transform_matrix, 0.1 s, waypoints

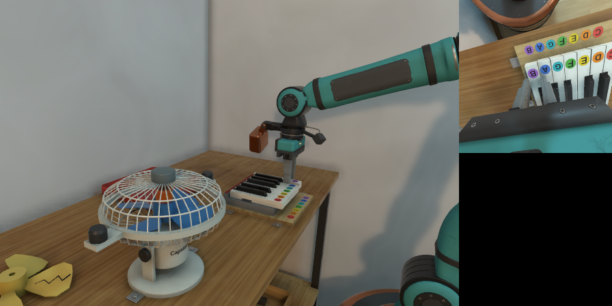R 450 -79 62, 0 1 -100, 19 98 1, 22. Camera 344 803 373, 30 -91 -27, -95 -32 2
matrix: -0.982 0.190 0.000 0.450 0.190 0.982 0.006 -0.079 0.001 0.006 -1.000 0.062; gripper: 0.022

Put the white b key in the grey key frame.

matrix: -0.981 0.193 -0.001 0.450 0.193 0.981 -0.004 -0.079 0.000 -0.004 -1.000 0.061; gripper: 0.032
